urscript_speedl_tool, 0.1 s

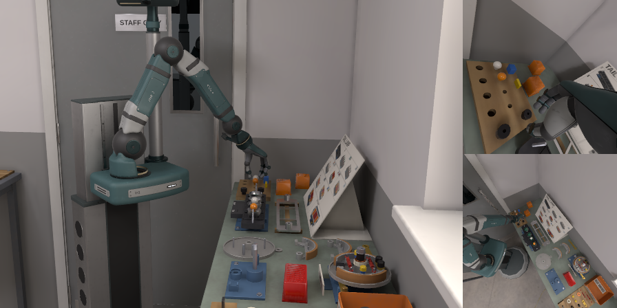R 99 545 1943, -2 100 -1, 91 2 41, 31, tips 15 24 124, 24 69 125, 6 70 126. Base. Camera 627, 0 23 97, 100 -1 0

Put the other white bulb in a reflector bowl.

speedl(in_tool([0.199, 0.120, 0.020, -0.03, -0.02, -0.40]), a=5)
rq_move(173)
set_thumb([0.000, 0.000, 0.000])
set_index([0.000, 0.000, 0.000])
set_middle([0.000, 0.000, 0.000])
set_base([0.000, 0.000, 0.00])
